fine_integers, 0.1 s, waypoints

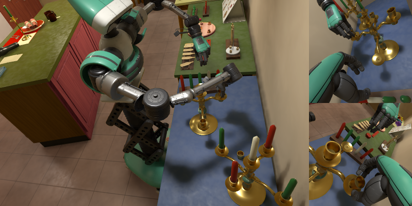R 509 -63 251, 0 0 -100, -27 96 0, 36, tips 15 21 125, 24 72 125, 6 72 125, -10 40 66, -21 39 60. L 399 165 274, 0 1 -100, -50 87 1, 42, tips 16 -18 124, 23 -75 125, 6 -75 125, -10 -40 66, -21 -39 60. Base. Camera 503 -861 1022, -29 65 -70, 96 20 -22
50944,-6325,25149,4300,-31116,-28,3631,1535,2091,12468,2385,7221,12525,607,7223,12523,-958,3987,6630,-2092,3875,5970,39860,16525,27384,8041,-30355,-151,4221,1567,-1793,12406,2316,-7514,12520,595,-7514,12549,-982,-4046,6573,-2115,-3873,5985,0,0,0

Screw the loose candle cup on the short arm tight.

50958,-6217,25177,12928,-28595,-31,3592,1551,2067,12466,2380,7192,12522,605,7228,12520,-962,4001,6595,-2069,3866,5970,39840,16553,27422,8023,-30360,-144,4216,1567,-1771,12403,2308,-7563,12516,583,-7538,12456,-987,-4057,6526,-2088,-3866,5990,5,0,-2
